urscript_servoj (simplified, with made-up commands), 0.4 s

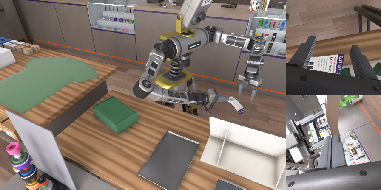R joints 71 59 -107 121 -90 -15 74, 414 -50 177, 47 87 -16, -22 -6 -97, 0. L joints 86 23 -85 92 83 -92 -22, 469 61 181, 6 -1 -100, 100 0 6, 62. Torso joints 439. Base. Camera 892 -955 892, -66 47 -58, 60 80 -4
right: servoj([1.2308, 1.0363, -1.8680, 2.1114, -1.5732, -0.2601, 1.2883])
right: rq_move(255)
left: servoj([1.4931, 0.4062, -1.4775, 1.5986, 1.4490, -1.6080, -0.3913])
left: rq_move(112)
set_torso([0.439])
set_base([0.000, 0.000, 0.0000])

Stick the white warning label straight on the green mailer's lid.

right: servoj([1.2288, 1.0375, -1.8678, 2.1107, -1.5724, -0.2612, 1.2874])
set_base([0.000, 0.000, -0.0001])
